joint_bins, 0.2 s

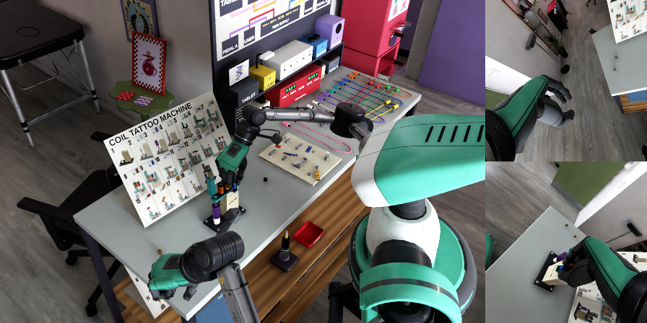R joints 64 69 -47 109 99 -72 -26, 469 -231 1041, 1 -1 -100, 49 87 0, 5, tips 16 32 124, 15 61 126, 7 44 67, -10 42 60, -21 41 54. L joints 84 63 -41 113 78 -98 32, 470 254 1197, 0 0 -100, -98 18 0, 21, tips 15 -29 124, 24 -65 125, 6 -65 126, -10 -40 66, -21 -40 59. Torso joints 276. Base. Camera 244 708 1950, 16 -75 -65, -98 -21 0

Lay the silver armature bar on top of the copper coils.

129 128 128 128 128 127 128 18 128 128 128 128 127 128 128 129 130 128 128 129 128 128 130 128 128 128 128 128 128 128 57 128 128 128 128 128 128 128 128 128 128 128 128 128 128 128 128 128 128 128
